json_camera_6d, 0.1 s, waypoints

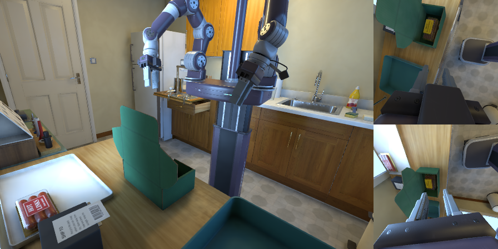R -160 -180 828, 4 100 -5, 54 2 84, 38. L 168 -80 614, -43 86 26, 55 2 84, 38. Base. Camera 469, 4 -94 -34
{"right": {"position": [-0.160, -0.180, 0.828], "rotation": [-0.839, 0.061, 0.540, 0.542, 0.020, 0.840], "gripper": 0.038}, "left": {"position": [0.168, -0.080, 0.614], "rotation": [-0.716, -0.505, 0.483, 0.547, 0.024, 0.837], "gripper": 0.038}, "base": [0.000, 0.000, 0.000]}

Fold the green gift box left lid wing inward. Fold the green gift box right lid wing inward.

{"right": {"position": [-0.160, -0.181, 0.829], "rotation": [-0.832, 0.062, 0.551, 0.553, 0.022, 0.833], "gripper": 0.038}, "left": {"position": [0.168, -0.081, 0.615], "rotation": [-0.719, -0.505, 0.477, 0.542, 0.022, 0.840], "gripper": 0.038}, "base": [0.029, 0.035, -0.103]}
